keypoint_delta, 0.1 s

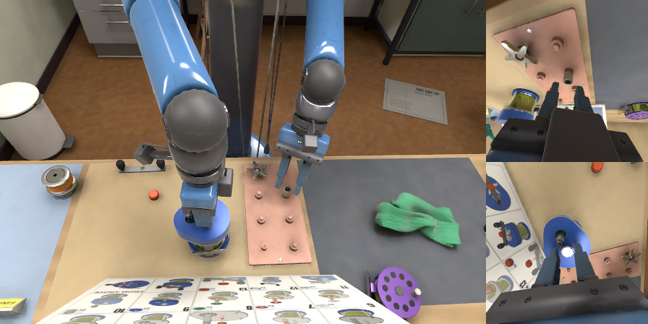R -44 488 264, 0 100 0, 6 0 100, 28. L 122 544 363, -17 89 -42, 92 0 -38, 30. Base. Camera 600, 4 79 61, 100 -4 0

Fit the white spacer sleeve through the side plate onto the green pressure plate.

R486471510498497491500501491 L499511501 B500500500
